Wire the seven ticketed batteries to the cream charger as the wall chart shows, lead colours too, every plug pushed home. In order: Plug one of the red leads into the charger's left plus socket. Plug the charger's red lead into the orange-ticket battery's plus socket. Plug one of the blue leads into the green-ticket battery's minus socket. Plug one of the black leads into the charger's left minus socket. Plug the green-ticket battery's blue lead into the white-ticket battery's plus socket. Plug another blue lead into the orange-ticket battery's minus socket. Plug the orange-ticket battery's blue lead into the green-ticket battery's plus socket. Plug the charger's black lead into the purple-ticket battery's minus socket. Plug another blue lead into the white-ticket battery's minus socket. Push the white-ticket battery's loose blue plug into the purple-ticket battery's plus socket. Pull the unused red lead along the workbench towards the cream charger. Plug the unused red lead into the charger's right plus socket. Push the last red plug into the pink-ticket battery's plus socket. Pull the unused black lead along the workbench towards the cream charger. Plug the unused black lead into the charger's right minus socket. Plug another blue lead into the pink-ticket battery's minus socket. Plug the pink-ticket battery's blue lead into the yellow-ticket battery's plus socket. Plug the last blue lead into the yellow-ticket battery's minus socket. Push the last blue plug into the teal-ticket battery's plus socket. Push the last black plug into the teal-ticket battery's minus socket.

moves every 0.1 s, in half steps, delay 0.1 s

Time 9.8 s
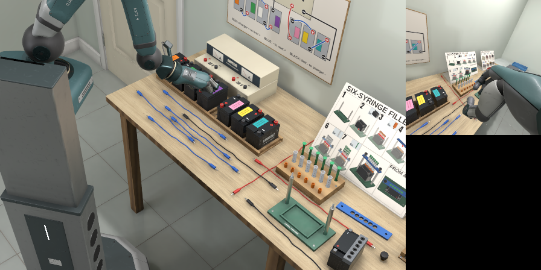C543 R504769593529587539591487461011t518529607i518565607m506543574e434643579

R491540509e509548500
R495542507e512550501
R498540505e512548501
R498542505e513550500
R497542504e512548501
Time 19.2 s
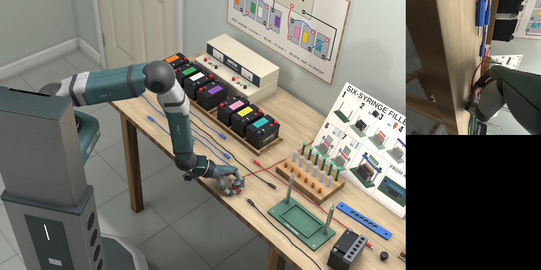C543 R536859563556562445572496569001t517535605i519557607m506545563e466738572

R497508499t502512494i503485493
R497484499t502514492i503484491
R496452502499500498500t503515492i504483491
R498414510501498497500t502516491m500500499
R498390519t502512494i503487493m500501499
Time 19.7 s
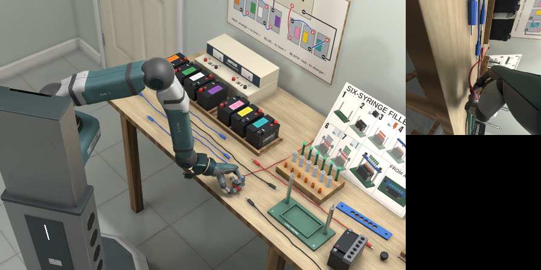C543 R537855563556562445572496569000t518535605i519555607m506545564e464733572

R500382527500496500500t501509496i502490495m500501498
R503382532500494500500t502511494i503488493m500500499
R504382536500494500500t502513493i503486492
R502382537500494500500t502515492i503485490
R502380537500494500500t501514492i503486491
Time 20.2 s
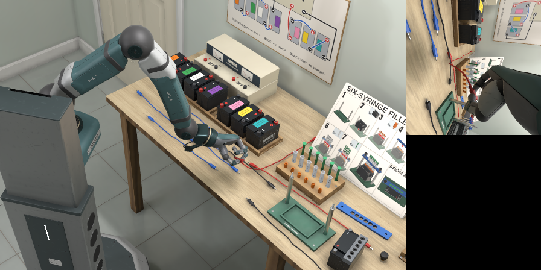C543 R538823570558562448569496572000t518535605i519555608m506545562e448708575

R503380538500494500500t501511494i502488493
R503382538500494500500t502513493i503486492
R503382538500494500500t502509496i501490494
R503382538500494500500t502507497i500492495
R502382539500494500500
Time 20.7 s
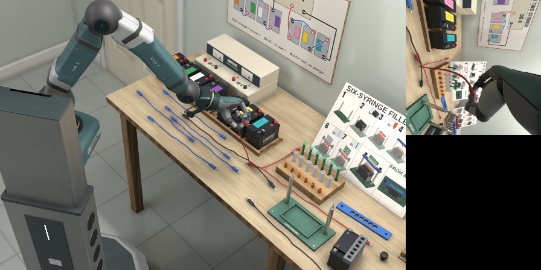C543 R539790579562562451565496576000t518535605i519555608m506545562e426690577

R502382541500494500500
R502382541500494500500
R502382544500494500500
R495388549504494500500t501508496i502491495
R476418570513496500500t501507496i502492495
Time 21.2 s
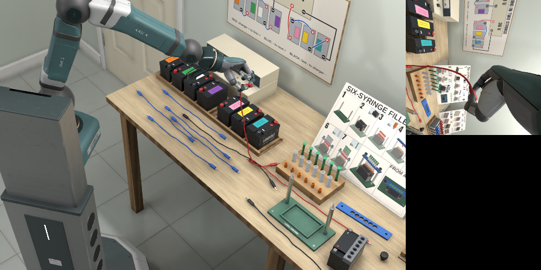C543 R540757589564562455560496580001t519535606i519556608m506545562e409683577

R457460588522498500500
R443510593528500502500t501508496i501491495
R436552592531500505500t501510495i501489493m500500501
R433570591531500505500t501512494i502488492
R433572586532500506500t502513493i502486491
